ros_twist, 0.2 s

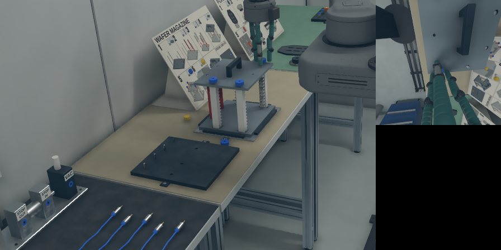R 403 -218 182, 0 0 -100, 78 63 0, 35. Base. Camera -256 1419 841, 46 -77 -45, -88 -46 -10

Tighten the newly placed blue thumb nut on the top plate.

twist: {linear: {x: 0.002, y: 0.001, z: -0.001}, angular: {x: 0.00, y: 0.00, z: 0.04}}
gripper: {position: 0.035}
cmd_vel: {linear: {x: 0.000, y: 0.000}, angular: {z: 0.00}}
